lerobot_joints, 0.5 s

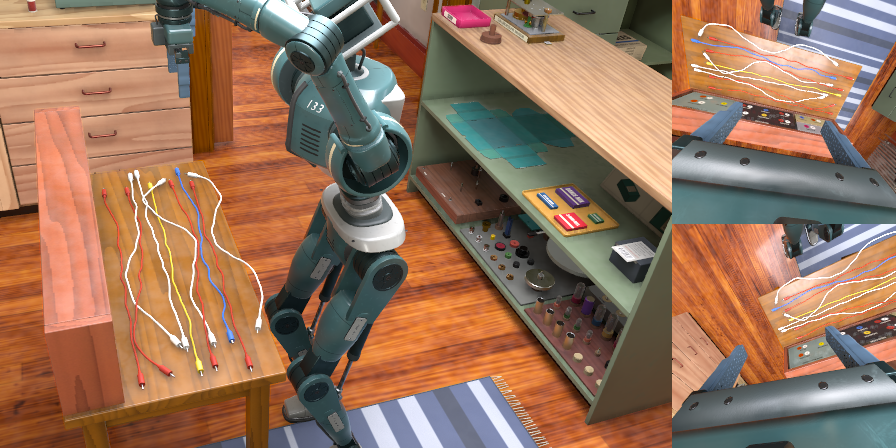R joints -1 133 36 99 140 -106 42, 322 -308 1341, 2 -1 -100, 17 99 0, 110. L joints 153 7 -125 67 -26 101 -135, 414 52 1362, 0 0 -100, 0 100 0, 110. Torso joints 451. Base. Camera 618 1392 1979, -32 -75 -58, -94 35 7
{"right_j1.pos": -1.4, "right_j2.pos": 133.1, "right_j3.pos": 35.9, "right_j4.pos": 99.2, "right_j5.pos": 139.5, "right_j6.pos": -106.1, "right_j7.pos": 42.0, "right_grip.pos": 100, "left_j1.pos": 152.8, "left_j2.pos": 7.3, "left_j3.pos": -125.2, "left_j4.pos": 67.0, "left_j5.pos": -26.5, "left_j6.pos": 100.8, "left_j7.pos": -134.8, "left_grip.pos": 100, "t1.pos": 450.8, "forward.pos": 0.0, "left.pos": 0.0, "turn_left.pos": 0.0}

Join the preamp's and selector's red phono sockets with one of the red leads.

{"right_j1.pos": 11.8, "right_j2.pos": 122.2, "right_j3.pos": 17.7, "right_j4.pos": 103.8, "right_j5.pos": 128.7, "right_j6.pos": -106.3, "right_j7.pos": 52.1, "right_grip.pos": 100, "left_j1.pos": 152.8, "left_j2.pos": 7.3, "left_j3.pos": -125.2, "left_j4.pos": 66.9, "left_j5.pos": -26.5, "left_j6.pos": 100.8, "left_j7.pos": -134.8, "left_grip.pos": 100, "t1.pos": 450.6, "forward.pos": -0.1, "left.pos": 0.0, "turn_left.pos": 0.0}
